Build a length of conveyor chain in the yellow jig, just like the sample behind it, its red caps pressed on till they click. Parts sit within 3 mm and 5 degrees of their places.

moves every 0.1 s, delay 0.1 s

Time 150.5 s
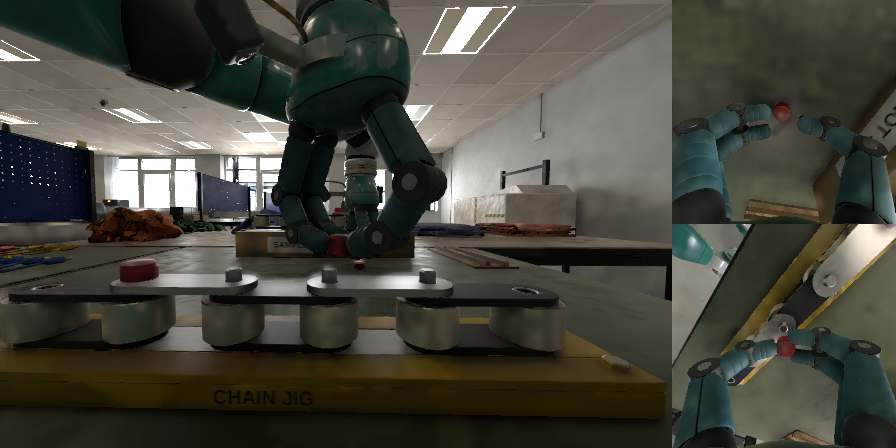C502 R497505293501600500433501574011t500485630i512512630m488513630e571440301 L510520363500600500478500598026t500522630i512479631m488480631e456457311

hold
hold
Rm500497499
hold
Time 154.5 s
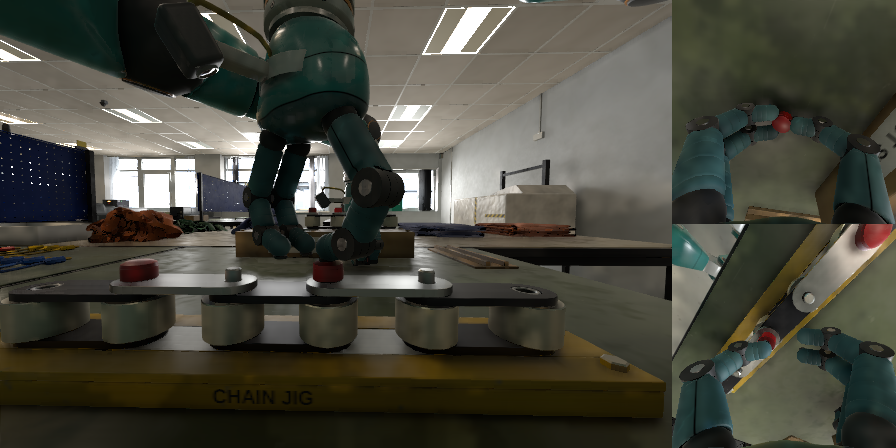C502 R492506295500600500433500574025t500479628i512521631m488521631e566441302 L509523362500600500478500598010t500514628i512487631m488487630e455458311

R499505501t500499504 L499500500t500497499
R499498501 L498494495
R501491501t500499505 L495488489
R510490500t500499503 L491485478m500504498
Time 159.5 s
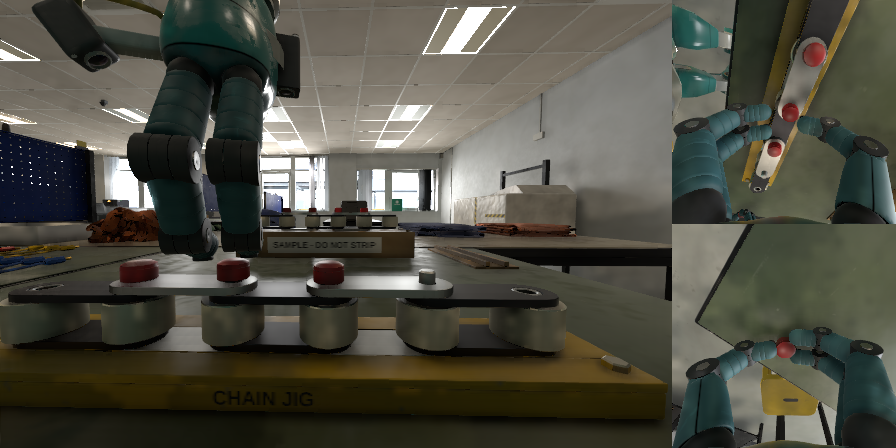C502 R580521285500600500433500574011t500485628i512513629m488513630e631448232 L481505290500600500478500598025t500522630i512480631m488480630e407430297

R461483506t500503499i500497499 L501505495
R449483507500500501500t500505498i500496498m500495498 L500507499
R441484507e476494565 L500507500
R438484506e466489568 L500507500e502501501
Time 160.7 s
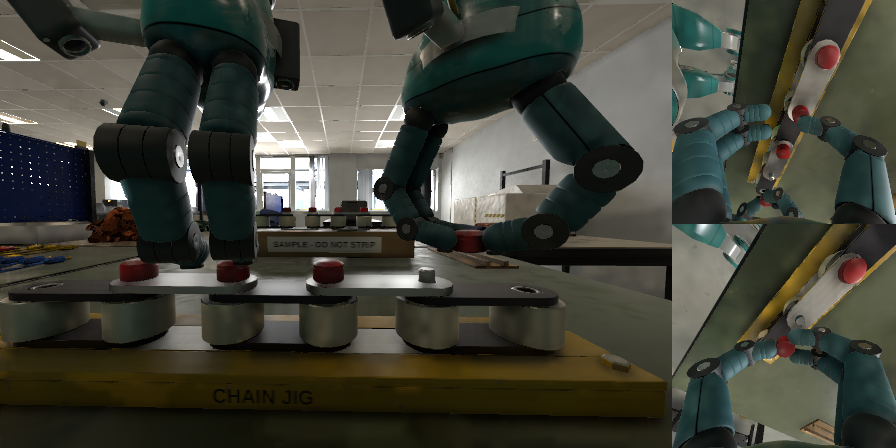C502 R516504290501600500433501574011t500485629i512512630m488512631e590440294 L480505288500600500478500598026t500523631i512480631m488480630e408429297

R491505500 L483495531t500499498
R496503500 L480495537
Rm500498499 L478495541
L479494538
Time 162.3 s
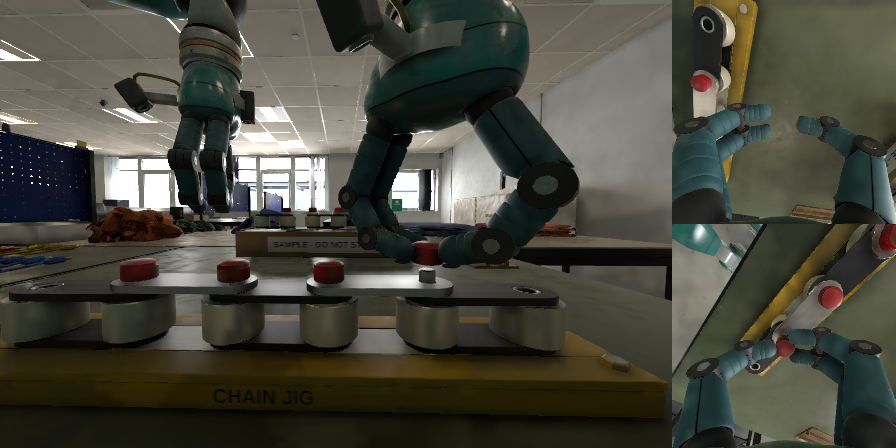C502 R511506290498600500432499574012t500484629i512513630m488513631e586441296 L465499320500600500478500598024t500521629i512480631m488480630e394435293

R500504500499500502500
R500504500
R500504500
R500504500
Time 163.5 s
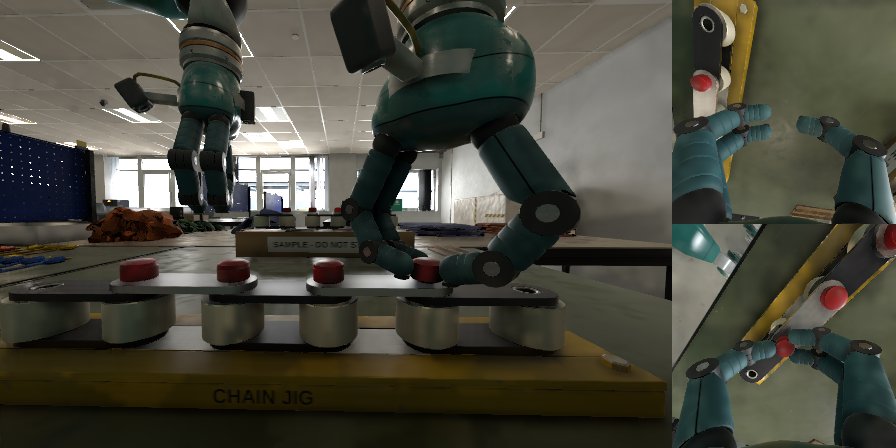C503 R511509291494600498433498574012t500483629i512512630m488513631e589444296 L465499320500600500478500598024t500521629i512480631m488480630e394435293

R500497500500500499500t500496500i500505500m500505500
R500496500501500498500t500495500i500507500m500507500
R499493500501500497500t500497500
R499490500501500497500t500499500
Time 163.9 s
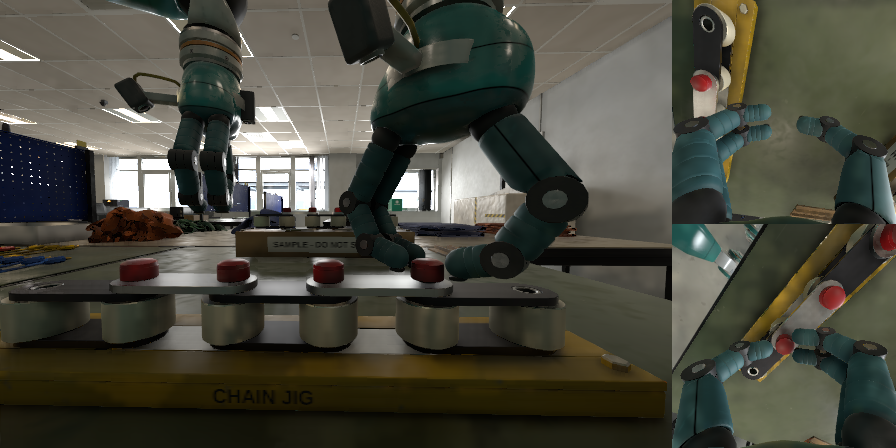C502 R511507291495600499433498574021t500479629i512517630m488517631e588443296 L465499320500600500478500598024t500521629i512480631m488480630e394435293

R498491502501500497500
R496495504
R493498507501500499500
R492501510
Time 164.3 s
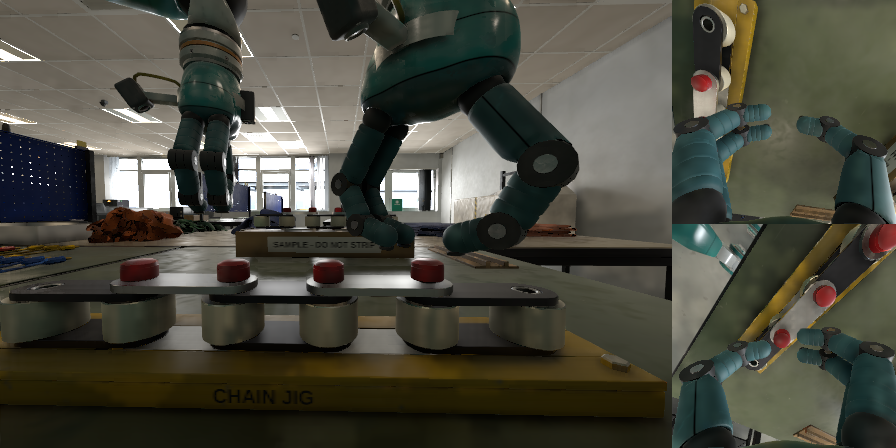C502 R510504291499600500432500574026t500478629i512521631m488521631e585441296 L465499320500600500478500598024t500521629i512480631m488480630e394435293

R494503508
R497505504
R499506501
R500507500
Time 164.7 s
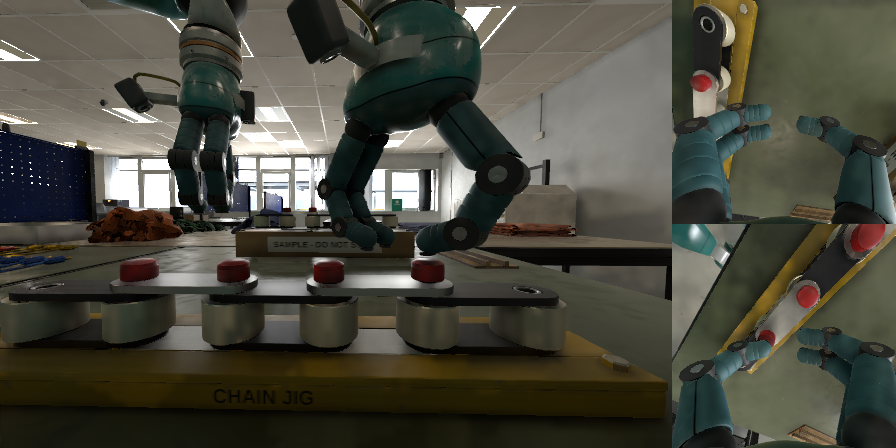C503 R507505295500600500432500574026t500478629i512521631m488521631e582441298 L465499320500600500478500598024t500521629i512480631m488480630e394435293

R500508500
R499509500
R499508500t500499503
R499505501
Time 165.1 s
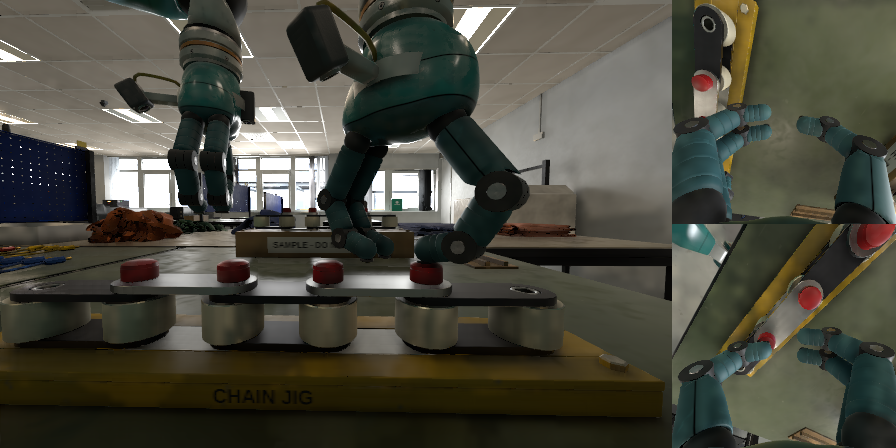C502 R507507295500600500432500574025t500479627i512521631m488521631e582442299 L465499320500600500478500598024t500521629i512480631m488480630e394435293

R499498501t500499505e500495498
R499491501t500499505
R499492500t500499504
Rt500500499
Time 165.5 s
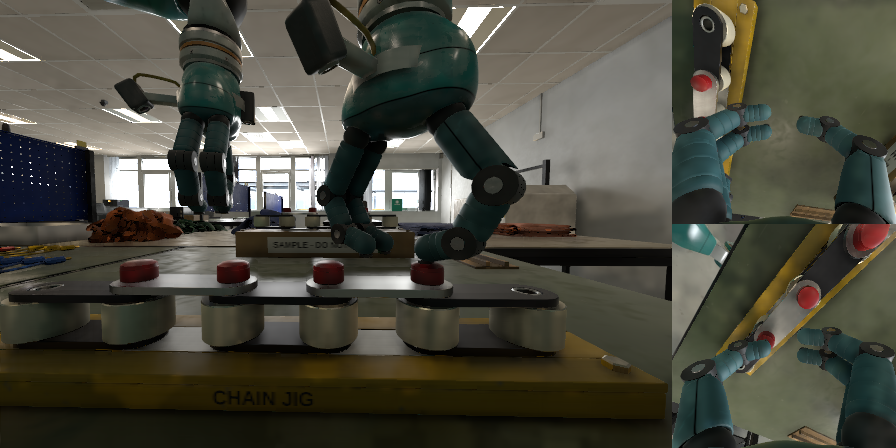C503 R507505295500600500432500574026t500478630i512521631m488521631e582441298 L465499320500600500478500598024t500521629i512480631m488480630e394435293

hold
hold
R501489500t500496499i500504500m500504500 L500489500t500504500i500496500m500495500
R502478501t500488501i500512501m500512501 L500478499t500513502i500487502m500487502
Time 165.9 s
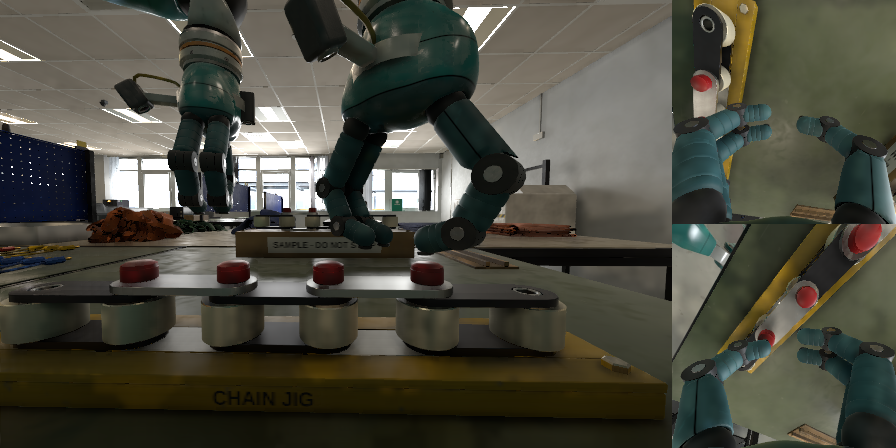C503 R507504295500600500432500574026t500478630i512521631m488521631e582440297 L465499320500600500478500598024t500521629i512480631m488480630e394435293

R505471505t500485507i500520512m500520512 L500468499t500515508i500480513m500479513
R509468509t500482514i500519515m500519514 L500465500t500518514i500481514m500481515
R517467517t500488512m500512511 L500469500m500488511
R524468523 L500477500t500506507
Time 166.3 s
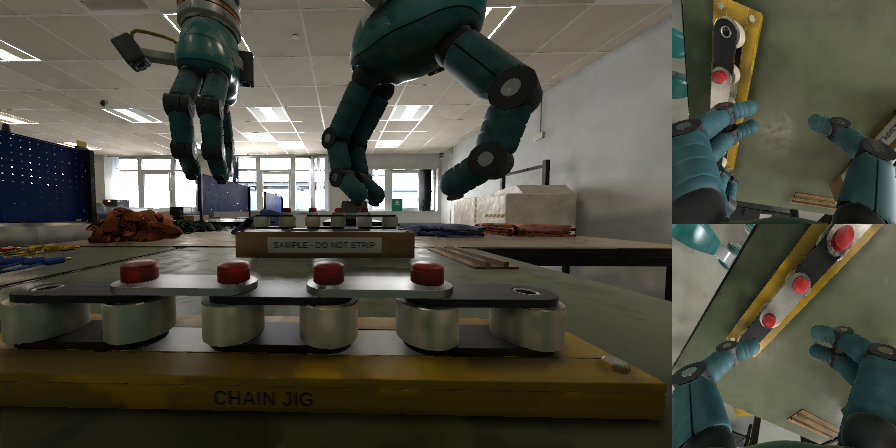C502 R509493297500600501432499574059t500463637i512539641m488539641e584436294 L465487320500600500478500598058t500536637i512461641m488461641e395431291

R523472522i500500501 L500485500
R518478516500500499500 L500491500
R511485510
R506491506t500499500 Lt500501500
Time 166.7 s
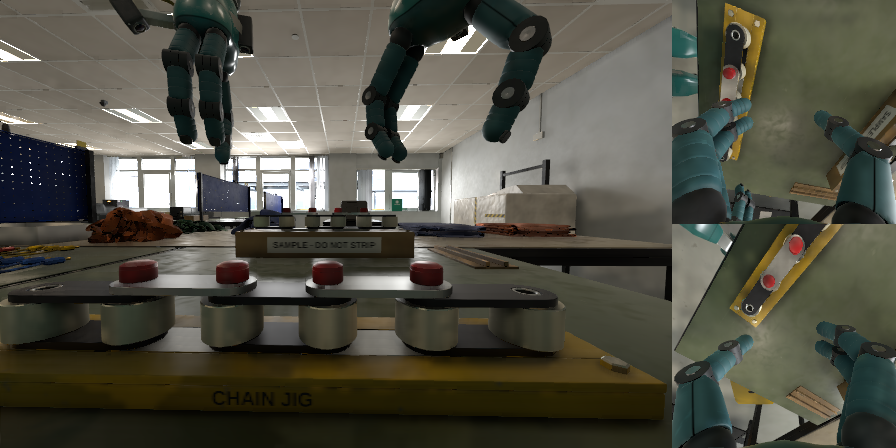C502 R518480305500600500432500574070t500457644i512543645m488543645e591434290 L464479320500600500478500598069t500543644i512457645m488457645e395429290

hold
hold
Lt500501500
L500500500
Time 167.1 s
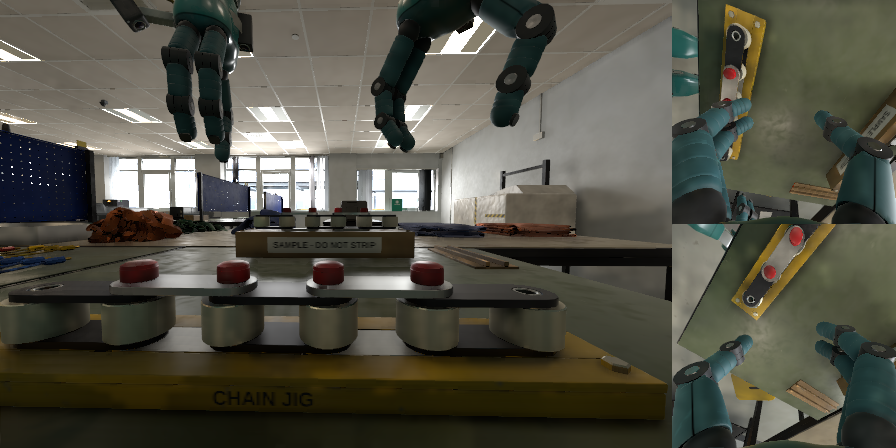C503 R520478306500600500432500574070t500456644i512543645m488543645e592434289 L464479320500600500478500598069t500543644i512457645m488457645e395429290

hold
hold
hold
hold
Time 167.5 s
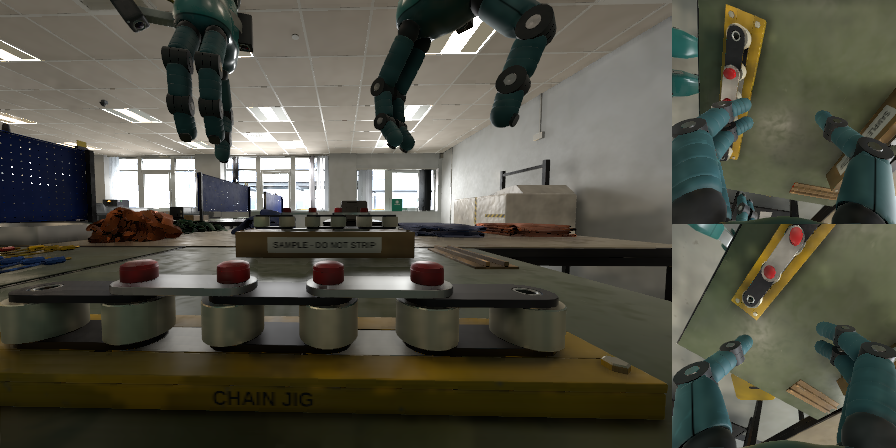C502 R520478306500600500432500574070t500456644i512543645m488543645e592434289 L464479320500600500478500598070t500544644i512457645m488457645e395429290

hold
hold
hold
hold
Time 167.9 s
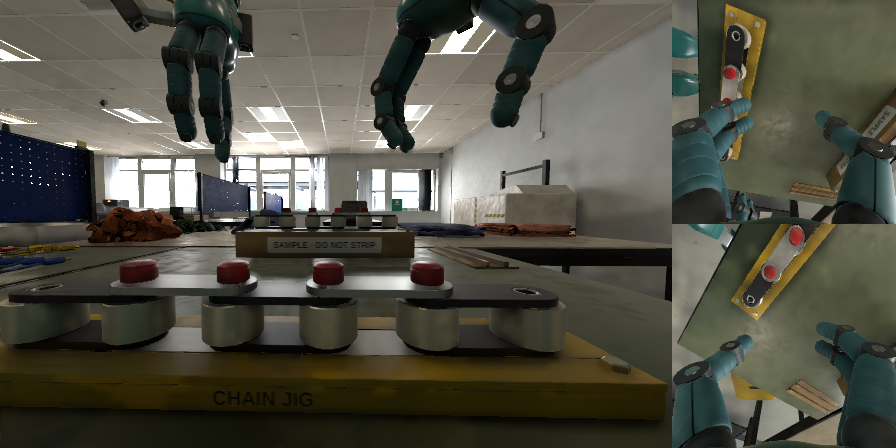C502 R520478306500600500432500574070t500456644i512543645m488543645e592434289 L464479320500600500478500598070t500544644i512457645m488457645e395429290

done
